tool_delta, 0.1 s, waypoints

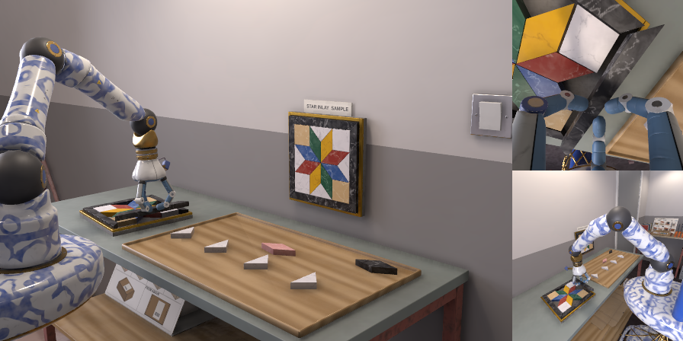R -302 445 1505, 5 100 -6, 60 -7 -79, 23, tips 0 -22 132, 15 11 131, -14 11 131. Base. Camera 491, -1 22 98, 100 2 0

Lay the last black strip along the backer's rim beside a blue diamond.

R499499507500500500486t500505498i499497497m502497497 B500501500
